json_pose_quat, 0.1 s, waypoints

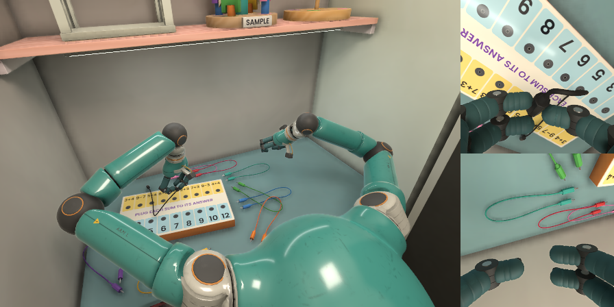R 573 -179 192, 66 20 -72, -1 97 26, 22, tips 0 -20 129, 12 19 131, -12 19 131. L 514 223 165, 19 11 -98, -48 88 0, 7, tips 0 13 130, 12 -12 131, -12 -10 130. Base. Camera -167 269 716, 79 -30 -54, -37 -93 -4
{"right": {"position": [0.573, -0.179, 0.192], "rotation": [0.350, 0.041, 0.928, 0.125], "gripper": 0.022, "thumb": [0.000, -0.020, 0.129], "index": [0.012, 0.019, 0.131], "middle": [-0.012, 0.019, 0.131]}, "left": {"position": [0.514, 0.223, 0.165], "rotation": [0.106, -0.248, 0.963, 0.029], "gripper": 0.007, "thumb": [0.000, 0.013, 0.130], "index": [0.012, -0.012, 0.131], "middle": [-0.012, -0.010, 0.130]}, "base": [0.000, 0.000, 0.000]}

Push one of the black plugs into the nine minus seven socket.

{"right": {"position": [0.572, -0.180, 0.192], "rotation": [0.344, 0.046, 0.930, 0.123], "gripper": 0.021}, "left": {"position": [0.537, 0.222, 0.167], "rotation": [0.125, -0.178, 0.975, 0.054], "gripper": 0.000, "thumb": [0.000, 0.011, 0.129], "index": [0.012, -0.007, 0.129]}}
